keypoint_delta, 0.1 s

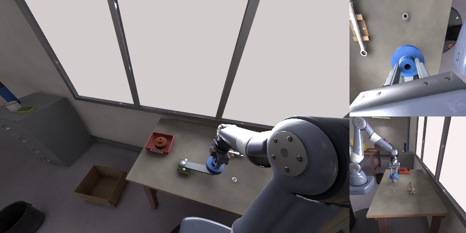R 218 577 333, 0 100 -1, -2 -1 -100, 41. Base. Camera 706, 0 62 78, 100 0 0

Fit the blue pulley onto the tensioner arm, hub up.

R499502500500500460502501539 B500500500
